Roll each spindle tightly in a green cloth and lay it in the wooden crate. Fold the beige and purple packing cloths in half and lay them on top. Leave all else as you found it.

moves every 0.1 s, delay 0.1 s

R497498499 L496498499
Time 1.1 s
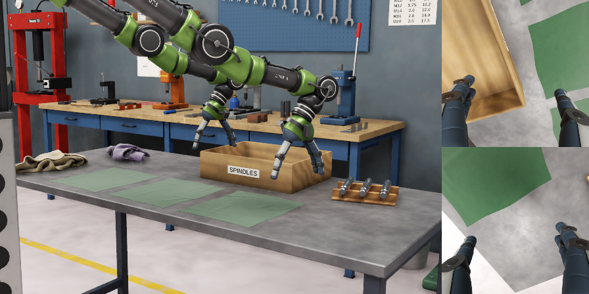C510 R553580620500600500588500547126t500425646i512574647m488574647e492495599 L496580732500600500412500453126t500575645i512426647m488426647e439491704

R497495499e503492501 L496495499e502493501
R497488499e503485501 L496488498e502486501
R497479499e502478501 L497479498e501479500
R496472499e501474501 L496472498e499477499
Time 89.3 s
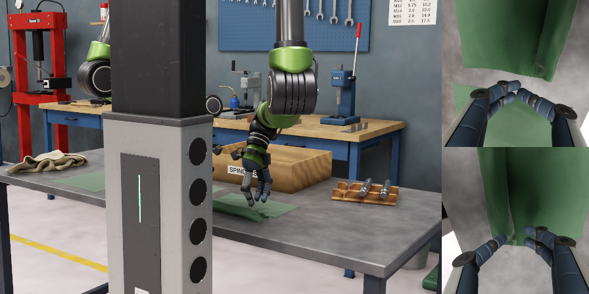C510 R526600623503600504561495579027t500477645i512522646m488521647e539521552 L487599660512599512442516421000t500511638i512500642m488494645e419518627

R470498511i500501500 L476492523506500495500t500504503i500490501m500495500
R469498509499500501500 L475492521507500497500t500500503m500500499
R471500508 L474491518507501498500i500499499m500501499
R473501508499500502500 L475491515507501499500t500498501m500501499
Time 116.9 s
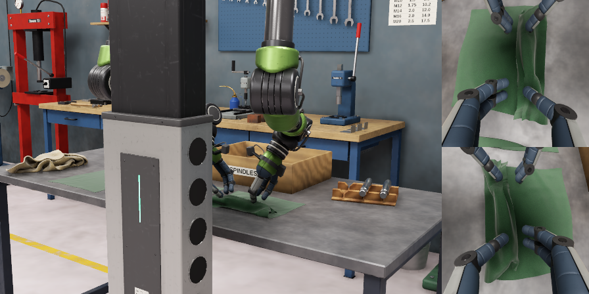C510 R528602638475589538559483579022t500480645i512519647m488519646e530521553 L504603656543589487440517422023t500521645i512481647m488480647e428520627

Rt500497501 L504502505
L504503504
Rt500497502 L503503504
L502503503t500500501
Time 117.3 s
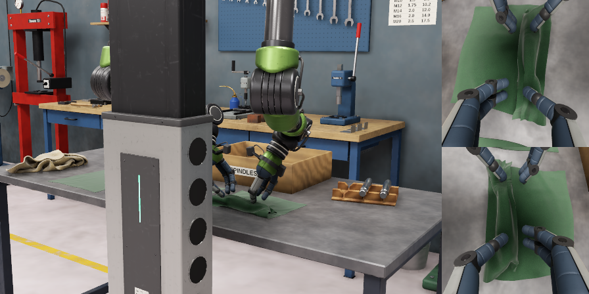C510 R528603638475589538559483579023t500479645i512519647m488519646e530521553 L505604657543589487440517422022t500520645i512481647m488480647e429521627

hold
Rt500499501
Rt500501500
Rt500502499
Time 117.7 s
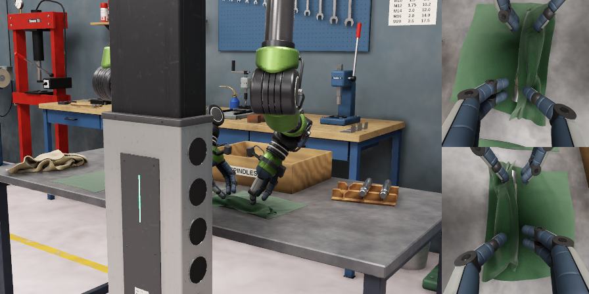C510 R528603638475589538559483579025t500477647i512519647m488519646e530521553 L506604658543589487440517422023t500521646i512481647m488480647e430521628

hold
Rt500502499
hold
R500499500 L500498499
R499496499t500501499 L499496498
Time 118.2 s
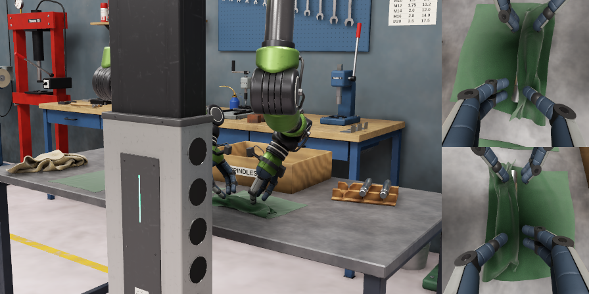C510 R528603638475589538559483579023t500479646i512519647m488519646e531521553 L506604658543589487440517422023t500521646i512481647m488480647e430521628

R499493499499500500500 L498493496
R498491497498501501500 L497490494499499501500
R498492498498501502500 L498490494
R498495498
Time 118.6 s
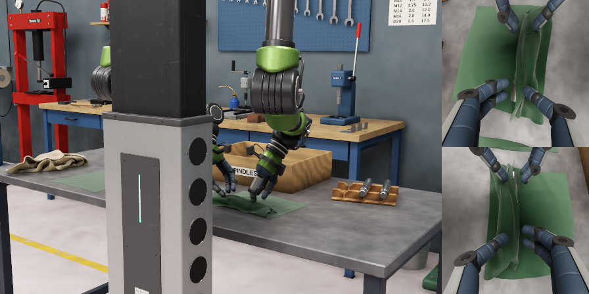C510 R528601638475589538559483579022t500480645i512519647m488519646e530521552 L505603657543589487441517421022t500521646i512481647m488480647e429521627

Rt500500501 L500496498
hold
hold
hold
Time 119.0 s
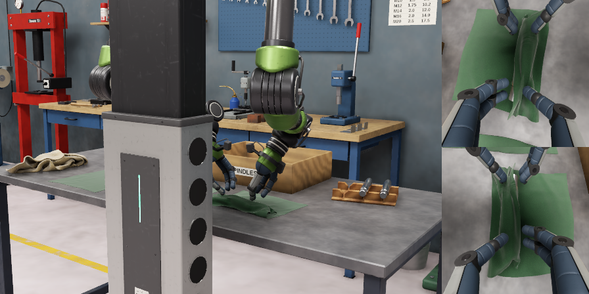C510 R528600637474589537560485578022t500480646i512519647m488519646e530521552 L505601656542590487441516421022t500520646i512481647m488480647e428520627

R499499498496503503500t500496500i500504500m500504500 L500498493495499503500t500504500i500496500m500497500
R498498497492505506500 L500496487490498507500
R497498497489507509500i500503500m500503500 L501495482487497509500
R497499497489507510500 L501495482486497510500
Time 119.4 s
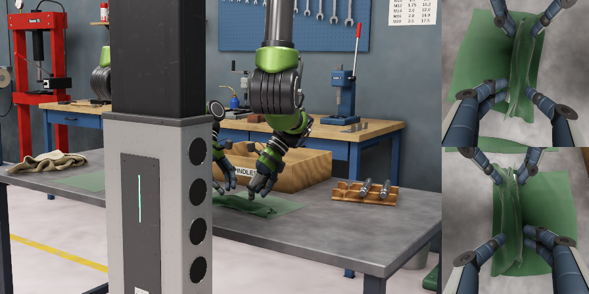C510 R527600637473590534562489577027t500477646i512522647m488522646e530521553 L505600655540590483441511420027t500523646i512479647m488479647e429521628

R497499497489507510500 L501499484488497509500
R496499496490506509500 L502503488491498507500
R497499497492505508500 L501506493494499504500
R497500497494504506500 L501507497
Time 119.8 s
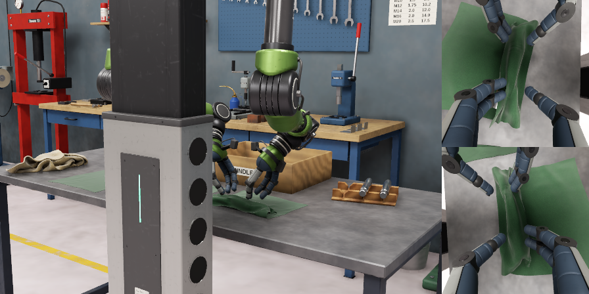C510 R526600636465590526569506573030t500476646i512523647m488523647e530522557 L505600649531591472444494418030t500524646i512477647m488477647e432522631

L502505501
R499503498 L503503503
R499504499499500500500 L505501505
R500505500 L506501506
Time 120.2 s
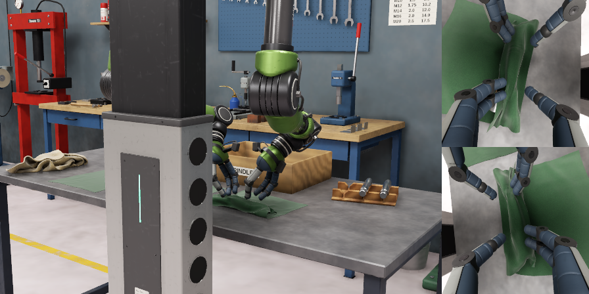C510 R526600635461590522571513570030t500476646i512523647m488523647e531522559 L506602649530590469444491418029t500524646i512477647m488478646e434523633

R500504500 L507501506
R500504500 L507502506m500497501
R500504500 L506502506
R500504500 L505503505m500496501
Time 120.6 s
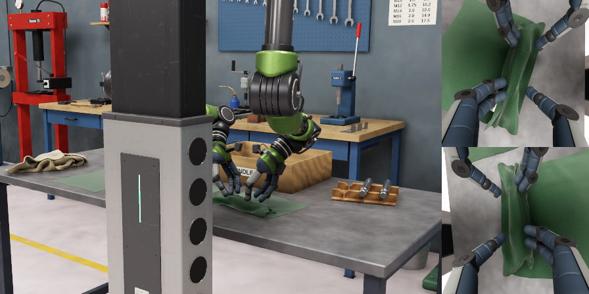C510 R526602635462590521570513570030t500476646i512523647m488523647e531523560 L508602651530590470444491418029t500524646i512477647m488480646e436523634

R500505500 L504504505m500495501
R501505501 L504506504
R501506501 L503507503m500494501
R501506501 L502508501
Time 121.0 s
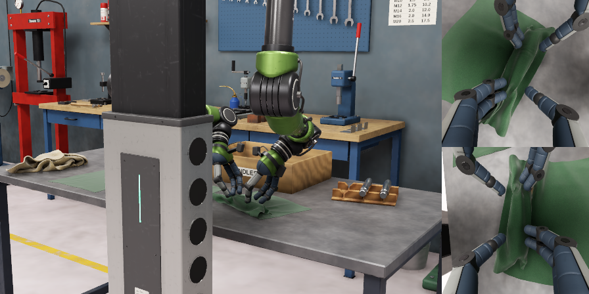C510 R526603635462590521570513570030t500476646i512523647m488523647e531523561 L510603653530590470444491418029t500524646i512477647m488478646e438523636

R501506501 L501508500
R501506501 L500507500m500497501
R501506500 L500507499
R500505500 L499506499i500497501m500502500
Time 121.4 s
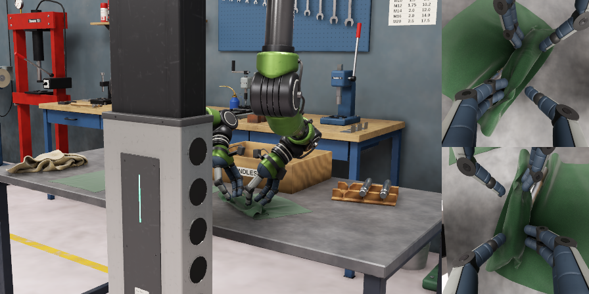C510 R526605636461590521570514570030t500476646i512523647m488523647e532523562 L510605653530590470444491418030t500524646i512480646m488474647e439524637

Li500496501
Li500496501m500503499
Rt500501499 Li500495501
hold
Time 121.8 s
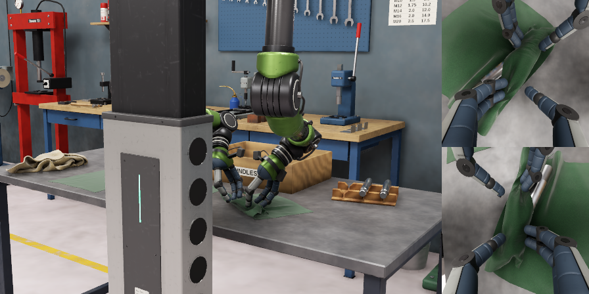C510 R526606636462590521570513570030t500475646i512523647m488523647e532523563 L510607653530590470444491418030t500524646i512479646m488476647e440524637

hold
R500500499 Li500496501
hold
hold
R500496499502500498500t500501500 L500496499502501499500
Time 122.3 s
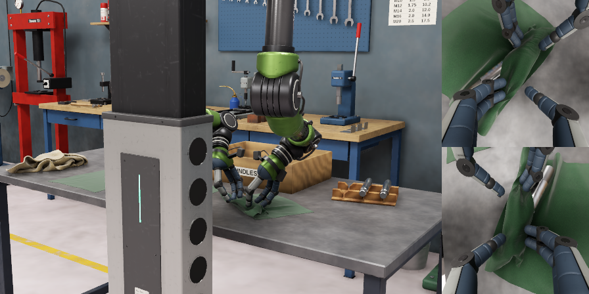C510 R526606636462590522571513570030t500476645i512523647m488523647e532523563 L510607653530590470444491418030t500524646i512477647m488477646e440524637

R500492499504500496500 L500491499505501497500
R500485499507500493500 L500484498508503494500
R501480497509500490500 L500480498510504493500i500499500
R507478495508501488500t500499500 L501479498512507494500i500502500
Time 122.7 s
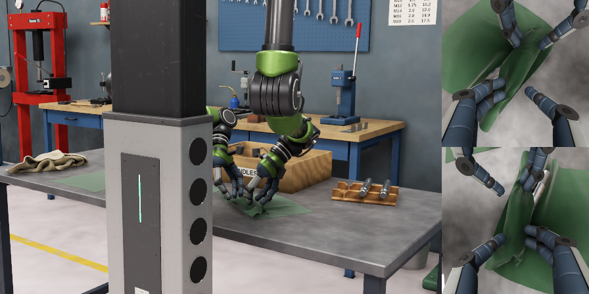C510 R527604636466590526571507570029t500477645i512523647m488523647e531523560 L510604653533591474442497418032t500524646i512474647m488477646e437523635

R514479492506504486500 L502481499514510497500
R523483489503506486500 L504484499515513499500
R529486488501508486500 L505487500515514501500
R533488487500509486500 L507489500515515502500
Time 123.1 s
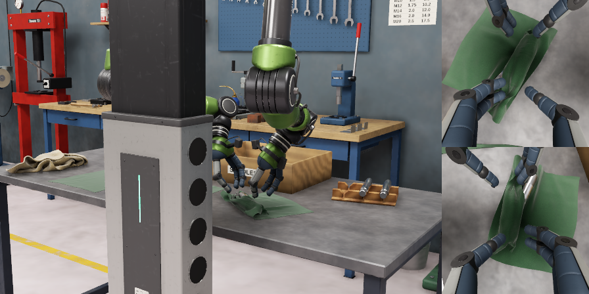C510 R532597633481593533574491567030t500476645i512523647m488523647e528520550 L511598653534593484434512426031t500524646i512476647m488477646e432522633

R533488487499509486500 L507490500514515503500
R531489487499509486500 L506490500514514503500
R528489488499508487500 L505491500513513503500
R523492490499507489500 L504492500511510502500
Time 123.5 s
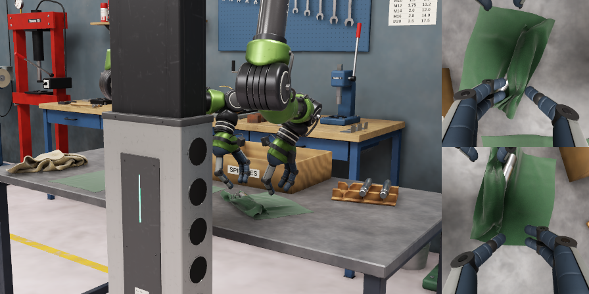C510 R543594629498594533578480560030t500476645i512523647m488523647e523518546 L513594653529595494422521441031t500524646i512476647m488477646e431522637

R518493493499505492500 L503494499508508502500
R511496495
hold
hold
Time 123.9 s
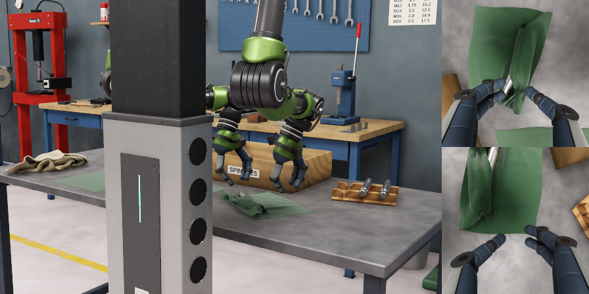C510 R549591627508594532579474556030t500476645i512523647m488523647e521517544 L514593653527596500417524450031t500524646i512476647m488477646e431523639

R500500500 L500500500
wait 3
R501500500500501499500t500498500i500502500m500502500 L503501501501502500500
R502500499499502499500 L507503501502505501500
R505500498498503498500 L513506502503509503500
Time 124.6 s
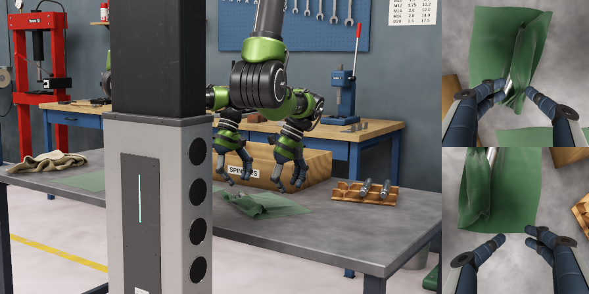C510 R549591627509594532579474555032t500475645i512524647m488524647e521517544 L514593654527596501416524451031t500524646i512476647m488477646e432523639

R507500498497504498500 L518508503505512505500
R509500498496504498500 L521510504506514506500
R510500498496505498500 L522511505506515506500
R510500497496505497500 L521513504505514505500
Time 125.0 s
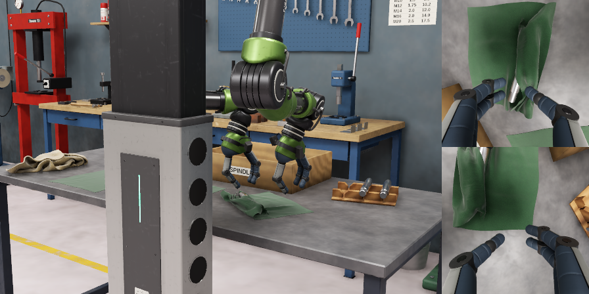C510 R552592626512595528581474553034t500474645i512525647m488525647e521517544 L520596655522597502410522463031t500524646i512476647m488477646e439524642

R509499497496505497500 L517515503504512504500
R507499498496504497500 L511515502503508503500
R505499499 L504513501
R503500499 L498509500
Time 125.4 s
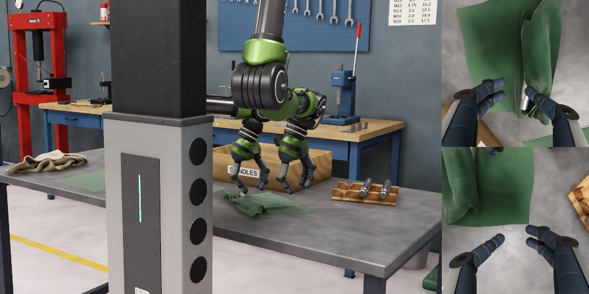C510 R555591625516596523583474550034t500474645i512525647m488525647e521518546 L525601656518598504405518476031t500524646i512476647m488477646e448525644

L493506498500500501500
L490505497
L490507497
L491508498500500501500
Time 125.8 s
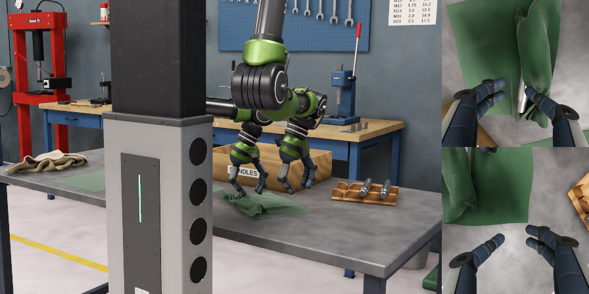C510 R556592625517596522583474550034t500474645i512525647m488525647e521518546 L524603655517598504404517477030t500524646i512476647m488477646e449525644

L493509498499500502500
L495510499
L496509499
L497508499500500501500
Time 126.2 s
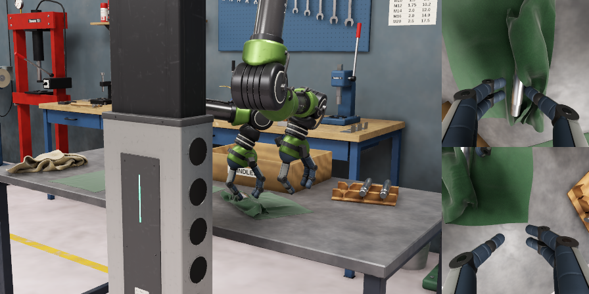C510 R555592625517596522583474550034t500474645i512525647m488525647e521518546 L522605655515599504404516477030t500524646i512476647m488477646e448525644

L499506499500500501500
hold
L500502500500500501500
hold
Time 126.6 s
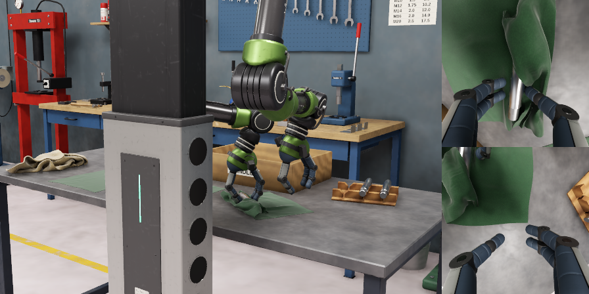C510 R555592625517596522583474550034t500474645i512525647m488525647e521518546 L521608655514599503404515477030t500524646i512476647m488477646e449525644

hold
hold
L499500500t500495500i500506499m500504500
L498500500
Lt500495500i500506499m500504500
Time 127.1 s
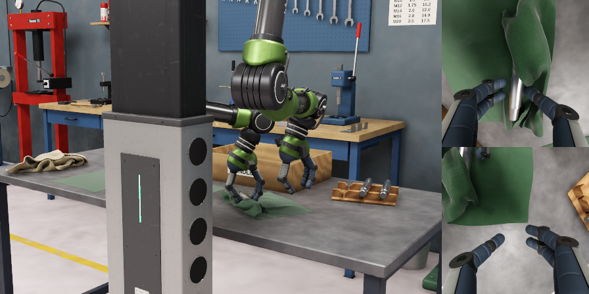C510 R555592625517596522583474550034t500474645i512525647m488525647e521518546 L521608655513599503404514477029t500523646i512477647m488477646e449525644

L498500499t500501500i500505500m500504500
Li500499500m500504500
Li500499500m500505500
Lm500502500
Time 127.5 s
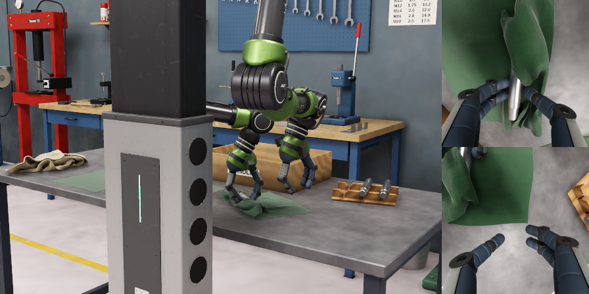C510 R555592625517596522583474550034t500474645i512525647m488525647e521518546 L521608655514599503404514476022t500521646i512482647m488481647e449525644

Lt500488496i500510497m500508497
Lt500476490i500519493m500516493
Lt500469484i500524490m500523489
Li500523490
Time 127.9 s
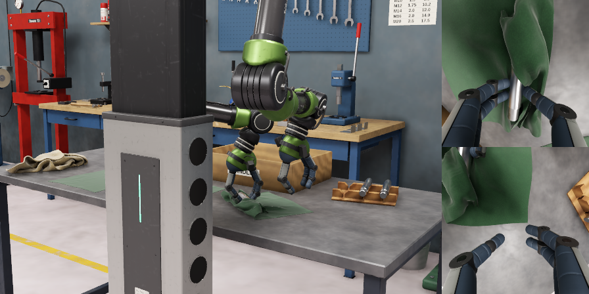C510 R556592625517596522583474550034t500474645i512525647m488525647e521518546 L520608655514599503404514477019t500519645i512484646m488483646e449525644

hold
hold
L500499500
hold
hold
L500498500
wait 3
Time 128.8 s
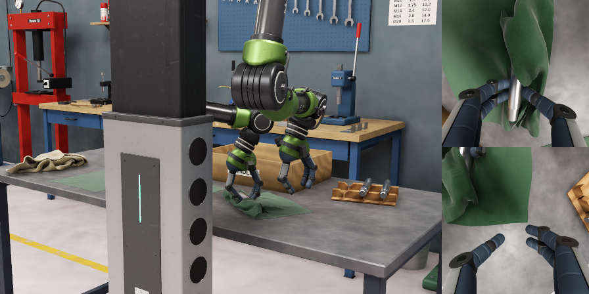C510 R556592625517596522583474550034t500474645i512525647m488525647e521518546 L521608655514599503404514477017t500518644i512484646m488483646e449525644

hold
L500495500
L501491501
L501487504
L501485509500500499500
L499486517500500498500
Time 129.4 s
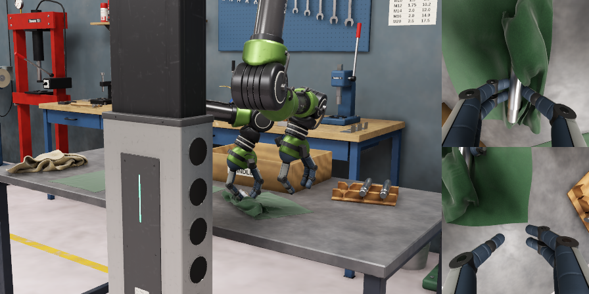C510 R556592625517596522583474550034t500474645i512525647m488525647e521518546 L521606655514599504404514477017t500518644i512484646m488483646e449525644

L497488523501500497500
L495489527501500497500
L495490528501500496500
L495491527
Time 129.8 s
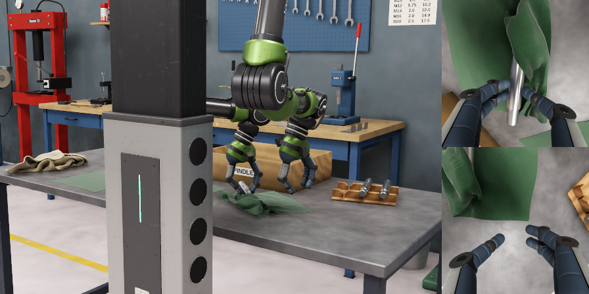C510 R556592625517596522583474550034t500474645i512525647m488525647e521518546 L521602662516599504404517477017t500518644i512484646m488483646e447524643

L496492524501500497500
L497494520
L497495515501500498500
L498496509
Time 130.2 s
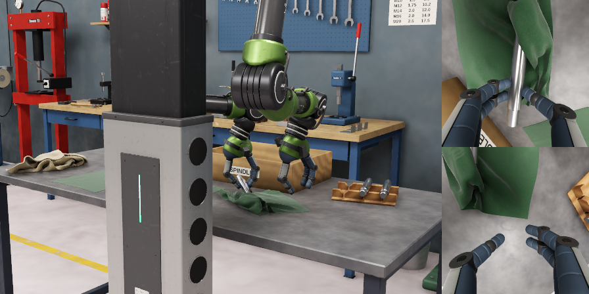C510 R556592625517596522583474550034t500474645i512525647m488525647e521518546 L519600670519598505405520477016t500518644i512485646m488483646e446524643

hold
hold
hold
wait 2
L499499499
